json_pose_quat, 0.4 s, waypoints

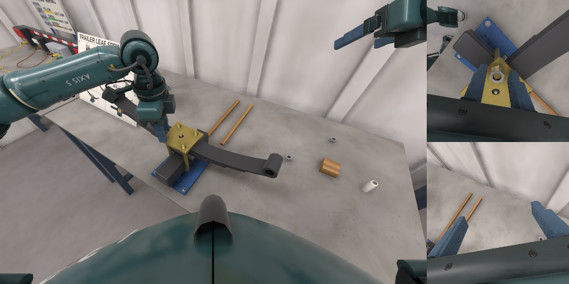R 540 -349 351, 75 12 -65, 14 -99 -2, 98. L 434 137 159, 0 0 -100, 100 1 0, 32. Base. Head 0 48. Camera 108 0 482, 67 0 -74, 0 -100 0
{"right": {"position": [0.540, -0.349, 0.351], "rotation": [0.039, -0.907, -0.059, -0.416], "gripper": 0.098}, "left": {"position": [0.434, 0.137, 0.159], "rotation": [0.002, -0.702, -0.712, -0.001], "gripper": 0.032}, "base": [0.000, 0.000, 0.000], "head": [-0.001, 0.839]}

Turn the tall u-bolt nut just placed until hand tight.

{"left": {"rotation": [0.002, -0.705, -0.709, -0.001], "gripper": 0.000}, "head": [-0.002, 0.836]}
